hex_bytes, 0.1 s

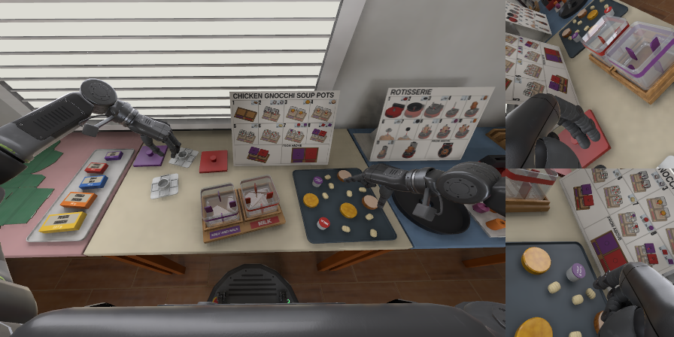R 351 469 273, 3 99 10, -65 -6 75, 72, tips 15 -12 123, 16 105 124, 7 44 74, -10 40 66, -21 39 60. L -295 424 398, 0 100 0, -100 0 -1, 26, tips 15 -26 124, 24 -67 125, 7 -67 125, -10 -40 66, -21 -39 60. Base. Head -1 50. Camera 586, 0 79 62, 100 0 0

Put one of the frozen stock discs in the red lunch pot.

82C7D780E83484181F405800800800800800800800800800800800800800800800800800800800800800BA5800800800800800800800800800800800800800800800800800800800800
